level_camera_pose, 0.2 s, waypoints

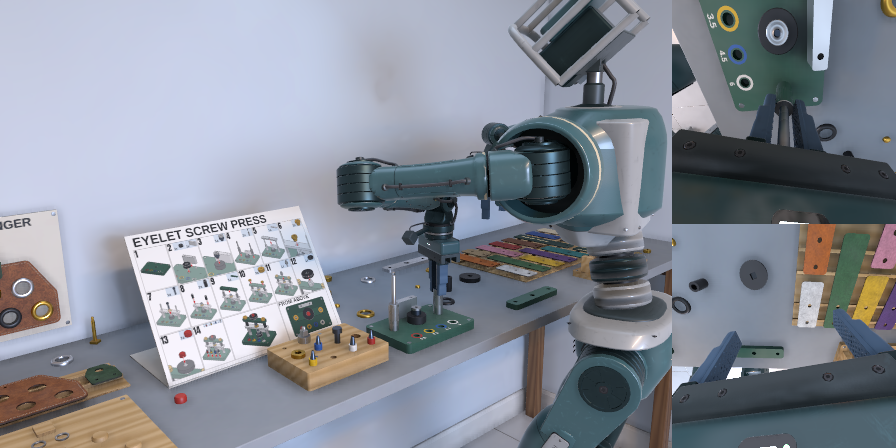R 427 347 1644, 1 100 0, 59 -1 81, 110. L 221 457 1326, 0 100 0, -34 0 94, 21. Base. Camera 540, -1 22 98, 100 3 0
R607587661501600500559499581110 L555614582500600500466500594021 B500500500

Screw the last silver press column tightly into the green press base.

L555615581500600500513500599000
